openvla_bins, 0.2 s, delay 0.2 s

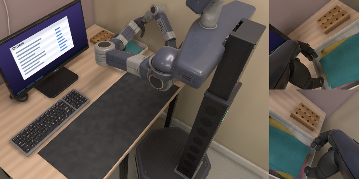R 19 -369 1656, -7 70 71, -81 -46 37, 49, tips 15 15 124, 24 79 125, 6 79 125, -10 40 66, -21 39 60. L -97 -253 1547, -1 64 77, 81 46 -37, 50, tips 15 -15 124, 24 -79 125, 7 -80 125, -10 -40 66, -21 -39 60. Base. Camera 1843, 4 -67 -74

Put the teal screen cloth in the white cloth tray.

135 128 117 128 128 128 153 128 127 128 128 129 128 128 129 128 128 128 128 128 128 128 136 130 113 129 127 129 158 128 129 128 128 126 128 128 126 128 128 128 128 128 128 128 128 128 128
